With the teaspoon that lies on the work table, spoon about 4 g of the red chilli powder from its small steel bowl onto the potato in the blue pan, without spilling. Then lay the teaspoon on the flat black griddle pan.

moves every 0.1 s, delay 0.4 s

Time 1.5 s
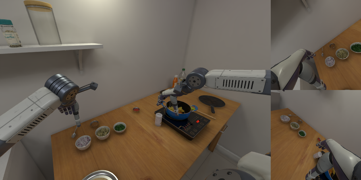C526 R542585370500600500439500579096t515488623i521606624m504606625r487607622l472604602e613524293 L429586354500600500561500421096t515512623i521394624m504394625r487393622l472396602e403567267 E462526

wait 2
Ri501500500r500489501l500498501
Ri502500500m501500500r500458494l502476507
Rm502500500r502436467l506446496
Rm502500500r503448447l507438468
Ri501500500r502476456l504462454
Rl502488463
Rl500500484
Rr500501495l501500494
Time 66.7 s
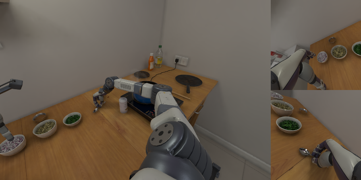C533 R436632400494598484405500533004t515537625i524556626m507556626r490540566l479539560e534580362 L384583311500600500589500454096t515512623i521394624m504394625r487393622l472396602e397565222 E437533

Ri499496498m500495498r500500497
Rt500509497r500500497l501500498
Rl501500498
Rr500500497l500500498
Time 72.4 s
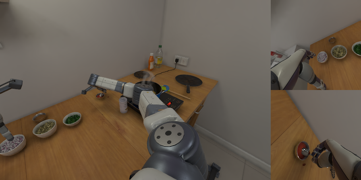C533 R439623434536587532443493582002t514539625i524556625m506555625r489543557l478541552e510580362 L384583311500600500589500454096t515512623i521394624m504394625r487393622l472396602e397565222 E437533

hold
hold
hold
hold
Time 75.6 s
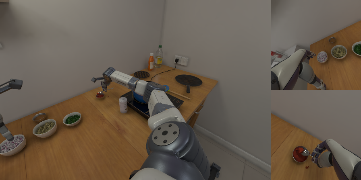C533 R441621435494599508447490584002t515539625i524555625m506555625r489543557l478541552e525579363 L384583311500600500589500454096t515512623i521394624m504394625r487393622l472396602e397565222 E437533

R510479499498500501500e511488502
R517467499498501502500
R523463497498501501500
R531462496498500500500
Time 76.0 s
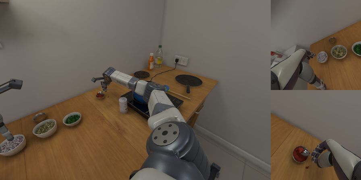C533 R441620435494599508447490584002t515539625i524555625m506555625r489543557l478541552e525578363 L384583311500600500589500454096t515512623i521394624m504394625r487393622l472396602e397565222 E437533

R537467495499500498500
R544472493501500497500i499496499m500495498
R547476492501500497500
R548477492502500496500
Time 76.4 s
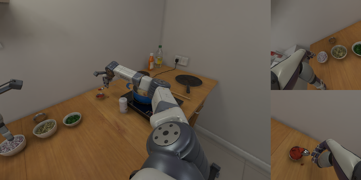C533 R449607434492600506448491585002t515539625i524555625m506555625r489543557l478541552e534572363 L384584311500600500589500454096t515512623i521394624m504394625r487393622l472396602e397565222 E437533

R548478492502500496500
R548479492502500496500
R549479492502501495500e537472480
R548480491503501494500e531474480
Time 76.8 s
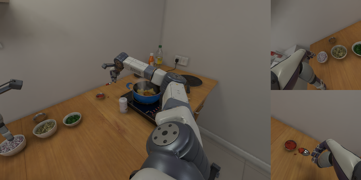C533 R468595431496600507448492585002t515539625i524556625m506555625r489543557l478541552e552562360 L384584311500600500589500454096t515512623i521394624m504394625r487393622l472396602e397565222 E437533

R547483491504500492500
R546487491506500489500
R544489490507501487500
R543492489508501485500
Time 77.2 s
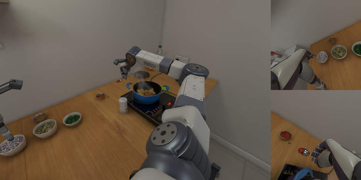C533 R488586428503599511448492585002t515539625i524555625m506555625r489543557l478541552e568549352 L384584311500600500589500454096t515512623i521394624m504394625r487393622l472396602e397565222 E437533

R541495488508500485500
R541496488509500484500
R538496489509500484500
R529497490509501484500
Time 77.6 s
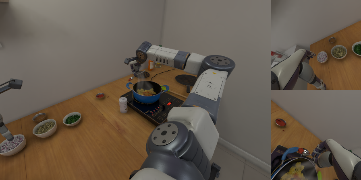C533 R508581424519596520448493585002t515539625i524555625m506555625r489543557l478541552e578538341 L384583311500600500589500454096t515512623i521394624m504394625r487393622l472396602e397565222 E437533

R519498491508501484500
R508498492509500484500
R500498493509500484500
R495498494509500484500
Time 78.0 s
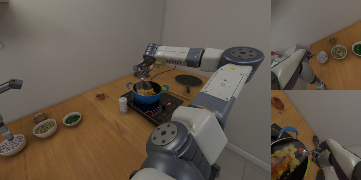C533 R525578420540586532446493584002t515539625i524555625m506555625r489543557l478541552e584530332 L384583311500600500589500454096t515512623i521394624m504394625r487393622l472396602e397565222 E437533

R493499494509500484500
R491499494509500484500
R490500494509501484500
R489501494509501484500
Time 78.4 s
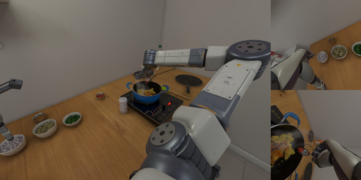C533 R529577416558569542445495583002t515539625i524555625m506555625r489543557l478541552e582527332 L384583311500600500589500454096t515512623i521394624m504394625r487393622l472396602e397565222 E437533

R489503494509500484500
R490503494509500484500
R491503495508500485500
R494502497505500490500
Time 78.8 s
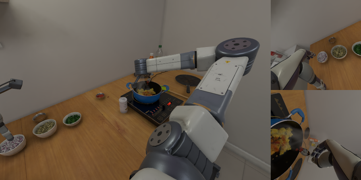C533 R526576414572548550445497583002t515539625i524555625m506555625r489543557l478541552e576527339 L384583311500600500589500454096t515512623i521394624m504394625r487393622l472396602e397565222 E437533

R498501499
hold
hold
hold
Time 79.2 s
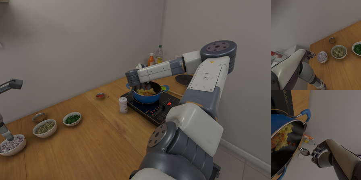C533 R522576412580525555444499583002t515539625i524555625m506555625r489543557l478541552e570531345 L384583311500600500589500454096t515512623i521394624m504394625r487393622l472396602e397565222 E437533

hold
hold
hold
hold
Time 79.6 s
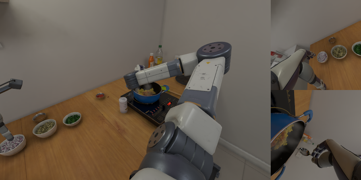C533 R522576412580523555444499583002t515539625i524555625m506555625r489543557l478541552e570531345 L384583311500600500589500454096t515512623i521394624m504394625r487393622l472396602e397565222 E437533

hold
hold
hold
hold
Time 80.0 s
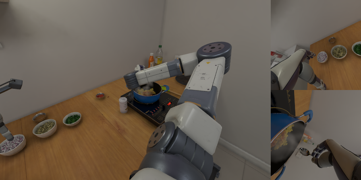C533 R522576412580523555444499583002t515539625i524555625m506555625r489543557l478541552e570531345 L384583311500600500589500454096t515512623i521394624m504394625r487393622l472396602e397565222 E437533

hold
hold
hold
hold
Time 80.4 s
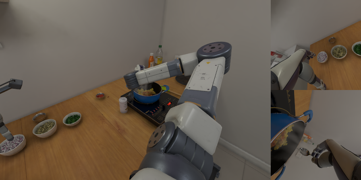C533 R522576412580523555444499583002t515539625i524555625m506555625r489543557l478541552e570531345 L384583311500600500589500454096t515512623i521394624m504394625r487393622l472396602e397565222 E437533

hold
hold
hold
hold
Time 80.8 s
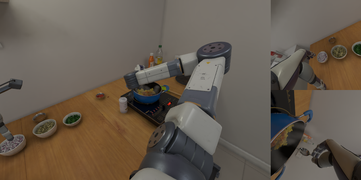C533 R522576412580523555444499583002t515539625i524555625m506555625r489543557l478541552e570531345 L384583311500600500589500454096t515512623i521394624m504394625r487393622l472396602e397565222 E437533

hold
hold
hold
hold
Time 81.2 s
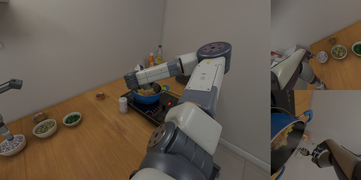C533 R522576412580523555444499583002t515539625i524555625m506555625r489543557l478541552e570531345 L384583311500600500589500454096t515512623i521394624m504394625r487393622l472396602e397565222 E437533

hold
hold
hold
hold
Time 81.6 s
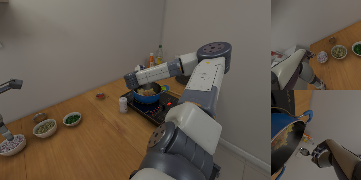C533 R522576412580523555444499583002t515539625i524555625m506555625r489543557l478541552e570531345 L384583311500600500589500454096t515512623i521394624m504394625r487393622l472396602e397565222 E437533

hold
hold
hold
hold
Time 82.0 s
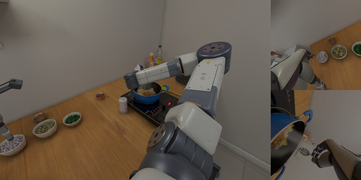C533 R522576412580523555444499583002t515539625i524555625m506555625r489543557l478541552e570531345 L384583311500600500589500454096t515512623i521394624m504394625r487393622l472396602e397565222 E437533

hold
hold
hold
hold
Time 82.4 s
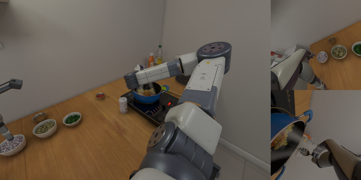C533 R522576412580523555444499583002t515539625i524555625m506555625r489543557l478541552e570531345 L384583311500600500589500454096t515512623i521394624m504394625r487393622l472396602e397565222 E437533

hold
hold
hold
hold
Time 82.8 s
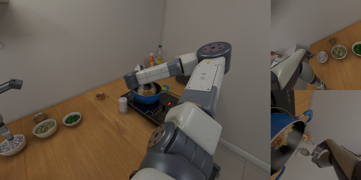C533 R522576412580523555444499583002t515539625i524555625m506555625r489543557l478541552e570531345 L384583311500600500589500454096t515512623i521394624m504394625r487393622l472396602e397565222 E437533

hold
hold
hold
hold
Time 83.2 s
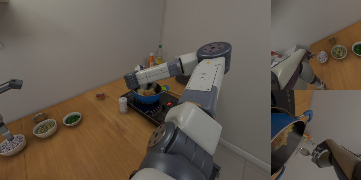C533 R522576412580523555444499583002t515539625i524555625m506555625r489543557l478541552e570531345 L384583311500600500589500454096t515512623i521394624m504394625r487393622l472396602e397565222 E437533

hold
hold
hold
hold
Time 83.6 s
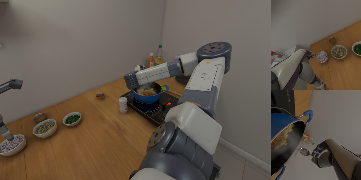C533 R522576412580523555444499583002t515539625i524555625m506555625r489543557l478541552e570531345 L384583311500600500589500454096t515512623i521394624m504394625r487393622l472396602e397565222 E437533

hold
hold
hold
hold
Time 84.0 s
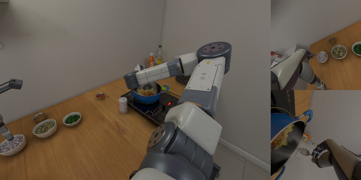C533 R522576412580523555444499583002t515539625i524555625m506555625r489543557l478541552e570531345 L384583311500600500589500454096t515512623i521394624m504394625r487393622l472396602e397565222 E437533

hold
hold
hold
hold
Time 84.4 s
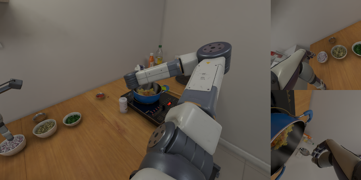C533 R522576412580523555444499583002t515539625i524555625m506555625r489543557l478541552e570531345 L384583311500600500589500454096t515512623i521394624m504394625r487393622l472396602e397565222 E437533

hold
hold
hold
hold
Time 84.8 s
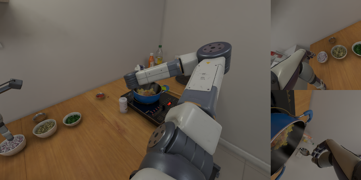C533 R522576412580523555444499583002t515539625i524555625m506555625r489543557l478541552e570531345 L384583311500600500589500454096t515512623i521394624m504394625r487393622l472396602e397565222 E437533

hold
hold
hold
hold
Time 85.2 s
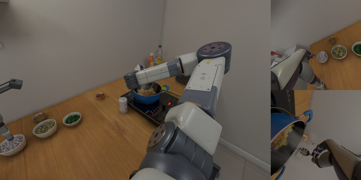C533 R522576412580523555444499583002t515539625i524555625m506555625r489543557l478541552e570531345 L384583311500600500589500454096t515512623i521394624m504394625r487393622l472396602e397565222 E437533

hold
R491498503500500502500
R480496506498500503500
R467493509497500505500
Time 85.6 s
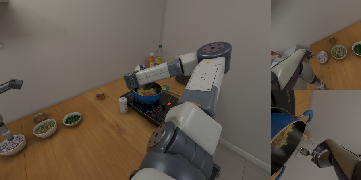C533 R522576412580523555444499583002t515539625i524555625m506555625r489543557l478541552e570531345 L384583311500600500589500454096t515512623i521394624m504394625r487393622l472396602e397565222 E437533

R458491512496500507500
R453491513496500509500
R451493514495500509500
R451498514495500509500e448576520
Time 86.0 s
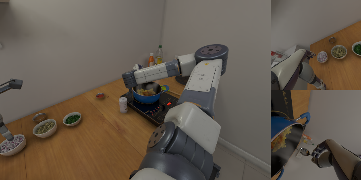C533 R516575414580527554444499583002t515539625i524555625m506555625r489543557l478541552e567538350 L384583312500600500589500454096t515512623i521394624m504394625r487393622l472396602e397565222 E437533

R451504514495500508500e442559513
R450509513496500508500e442538508
R451516512496500508500
R454521512497500508500
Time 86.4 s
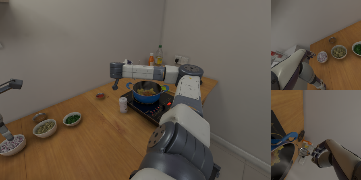C533 R496572419575541551445498583002t515539625i524555625m506555625r489543557l478541552e550567360 L384583311500600500589500454096t515512623i521394624m504394625r487393622l472396602e397565222 E437533

R455526512497499508500
R456527512497499508500
R456528512496499508500
R459529512496500507500
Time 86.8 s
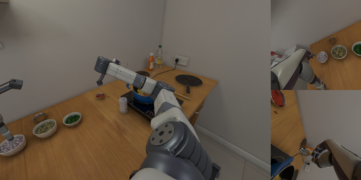C533 R476578425570553547446497584002t515539625i524555625m506555625r489543557l478541552e527581362 L384583311500600500589500454096t515512623i521394624m504394625r487393622l472396602e397565222 E437533

R462532511497500507500
R468537509498499506500
R476540507498499506500
R484540505498500505500
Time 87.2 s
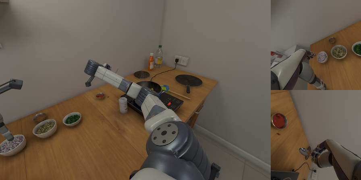C533 R457590430563564544446496584002t515539625i524555625m506555625r489543557l478541552e510586360 L384583311500600500589500454096t515512623i521394624m504394625r487393622l472396602e397565222 E437533

R489536504499500503500
R494529502
R498521500500500501500
R499515499500500502500
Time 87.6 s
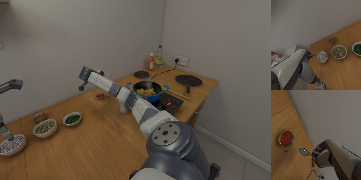C533 R444605433558571541446495584002t515539625i524555625m506555625r489543557l478541552e501590356 L384583311500600500589500454096t515512623i521394624m504394625r487393622l472396602e398565222 E437533

R499511498499500502500
R498507498498499503500
R497505498497500505500
R499504498496500508500
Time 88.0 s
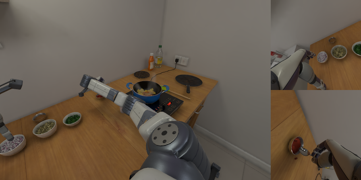C533 R442617433557572540447495584002t515539625i524555625m506555625r489543557l478541552e500594354 L384583311500600500589500454096t515512623i521394624m504394625r487393622l472396602e398565222 E437533

R501505499494500512500
R503505500492500514500e515501504
R503507500490500516500
R503507500490500517500
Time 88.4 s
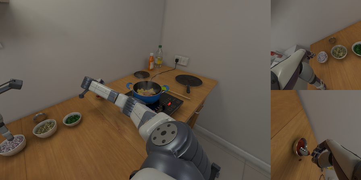C533 R441620432552577538447494584002t515539625i524555625m506555625r489543557l478541552e501595354 L384583311500600500589500454096t515512623i521394624m504394625r487393622l472396602e397565222 E437533

R502508500490500517500
R502505500492500515500
R501503500493500513500
R501502500493500512500
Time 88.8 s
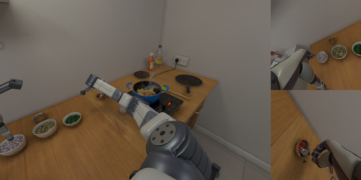C533 R441623432534590528448493585002t515539625i524555625m506555625r489543557l478541552e507596355 L384583311500600500589500454096t515512623i521394624m504394625r487393622l472396602e397565222 E437533

R502500501494500511500
R503498502495500509500
R503496502495500509500
R503495503495500508500
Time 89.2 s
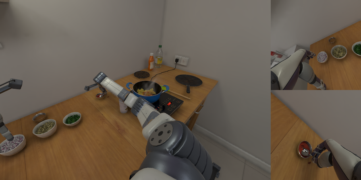C533 R441625431514598517449493586002t515539625i524555625m506555625r489543557l478541552e512598355 L384583311500600500589500454096t515512623i521394624m504394625r487393622l472396602e397565222 E437533

R503493503496500507500
R502490505497500506500
R501489505498500504500
R500492504
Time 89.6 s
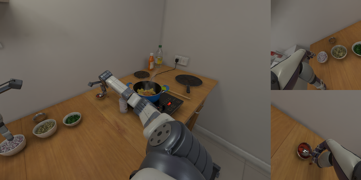C533 R441625432500600509450492587002t515539625i524555625m506555625r489543557l478541552e515598355 L384583311500600500589500454096t515512623i521394624m504394625r487393622l472396602e397565222 E437533

hold
hold
hold
hold
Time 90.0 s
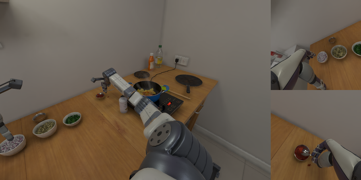C533 R442621434493600505451492587002t515539625i524555625m506555625r489543557l478541552e515597356 L384583311500600500589500454096t515512623i521394624m504394625r487393622l472396602e397565222 E437533

hold
hold
hold
hold
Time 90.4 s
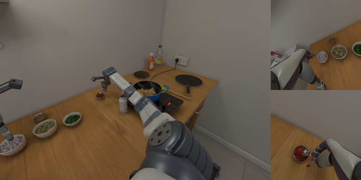C533 R442620434493600505451492587002t515539625i524555625m506555625r489543557l478541552e515597356 L384583311500600500589500454096t515512623i521394624m504394625r487393622l472396602e397565222 E437533

hold
hold
hold
hold
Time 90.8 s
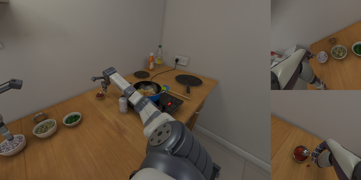C533 R442620434493600505451492587002t515539625i524555625m506555625r489543557l478541552e515597356 L384583311500600500589500454096t515512623i521394624m504394625r487393622l472396602e397565222 E437533

hold
hold
hold
hold
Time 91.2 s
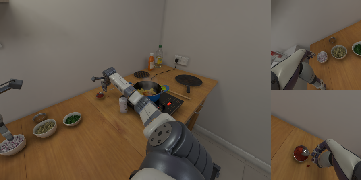C533 R442620434493600505451492587002t515539625i524555625m506555625r489543557l478541552e515597356 L384583311500600500589500454096t515512623i521394624m504394625r487393622l472396602e397565222 E437533

hold
hold
hold
hold
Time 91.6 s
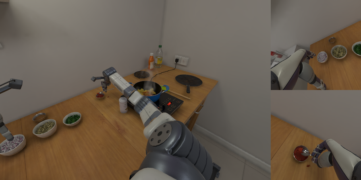C533 R442620434493600505451492587002t515539625i524555625m506555625r489543557l478541552e515597356 L384583311500600500589500454096t515512623i521394624m504394625r487393622l472396602e397565222 E437533

hold
hold
hold
hold
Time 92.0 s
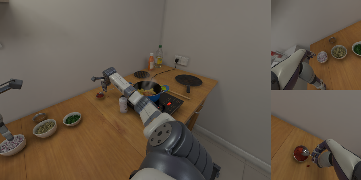C533 R442620434493600505451492587002t515539625i524555625m506555625r489543557l478541552e515597356 L384583311500600500589500454096t515512623i521394624m504394625r487393622l472396602e397565222 E437533

hold
hold
hold
hold
